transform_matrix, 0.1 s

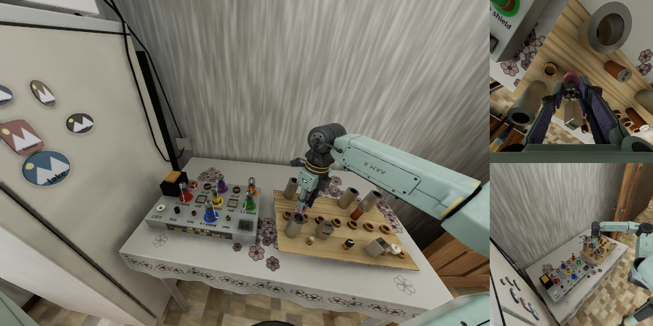R 665 2 130, -2 2 -100, 86 -52 -3, 27. Base. Head 24 35. Camera 237 35 566, 75 33 -58, 40 -91 0
matrix: 0.518 0.855 -0.017 0.665 0.856 -0.517 0.022 0.002 0.010 -0.026 -1.000 0.130; gripper: 0.027
base: 0.000 0.000 0.000
head: 0.416 0.615

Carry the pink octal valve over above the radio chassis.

matrix: 0.425 0.905 0.000 0.664 0.905 -0.425 0.001 0.032 0.001 0.000 -1.000 0.173; gripper: 0.017
base: 0.000 0.000 0.001
